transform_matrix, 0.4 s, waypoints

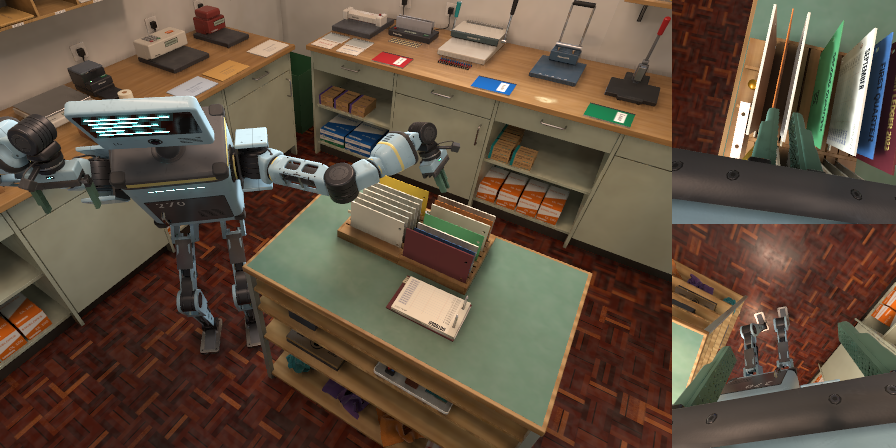R 381 -202 434, 0 0 -100, 0 -100 0, 110. L 226 869 237, 29 40 -87, 74 -67 -6, 13. Base. Camera 1314 334 1166, -72 11 -69, 15 99 0
right matrix: 1.000 0.000 0.000 0.381 0.000 -1.000 0.001 -0.202 0.000 -0.001 -1.000 0.434; gripper: 0.110
left matrix: 0.604 0.743 0.289 0.226 0.628 -0.667 0.402 0.869 0.491 -0.061 -0.869 0.237; gripper: 0.013
base: 0.000 0.000 0.000

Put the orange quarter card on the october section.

right matrix: 1.000 0.000 -0.001 0.382 0.000 -1.000 0.000 -0.202 -0.001 0.000 -1.000 0.434
left matrix: 0.581 0.745 0.328 0.213 0.641 -0.668 0.379 0.880 0.501 -0.010 -0.865 0.209
